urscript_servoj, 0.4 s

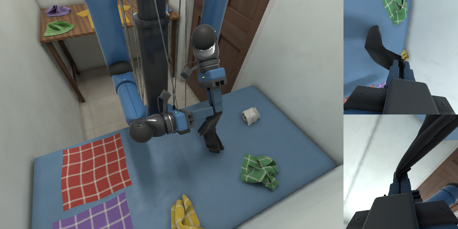R joints -1 3 95 90 -88 54, 462 15 1016, 2 100 1, -72 2 -70, 7. L joints -37 -3 134 -24 -92 116, 461 46 1018, 70 -1 -72, 72 -2 70, 13. Torso joints 699. Base. Camera 736 -228 1444, -56 23 -79, 36 93 2
servoj([-0.0207, 0.0583, 1.6595, 1.5764, -1.5292, 0.9458]) # right
rq_move(236) # right
servoj([-0.6426, -0.0587, 2.3394, -0.4273, -1.6102, 2.0227]) # left
rq_move(220) # left
set_torso([0.699])
set_base([0.000, 0.000, 0.0000])

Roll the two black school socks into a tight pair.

servoj([-0.0207, 0.0576, 1.6600, 1.5763, -1.5270, 0.9463]) # right
rq_move(234) # right
servoj([-0.6435, -0.0606, 2.3417, -0.4272, -1.6099, 2.0241]) # left
rq_move(201) # left
set_base([0.000, 0.000, 0.0001])
